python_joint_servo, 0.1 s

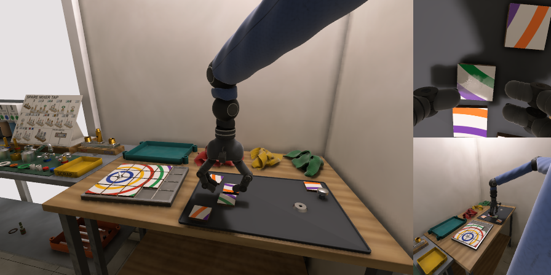R joints 108 47 -120 111 -70 5 42, 709 -307 44, 0 0 -100, -34 94 0, 51, tips 0 -37 161, 15 36 162, -15 36 162. Torso joints 634. Base. Camera 225 -572 390, 79 54 -29, 56 -83 -1
arm.servo_j([1.883, 0.824, -2.094, 1.936, -1.230, 0.089, 0.728])
arm.gripper.move(0.051)
arm.move_thumb(0.000, -0.037, 0.161)
arm.move_index(0.015, 0.036, 0.162)
arm.move_middle(-0.015, 0.036, 0.162)
torso.move(0.634)
base.move(0.000, 0.000, 0.000)

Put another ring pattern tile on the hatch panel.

arm.servo_j([1.872, 0.839, -2.101, 1.933, -1.224, 0.071, 0.709])
arm.gripper.move(0.050)
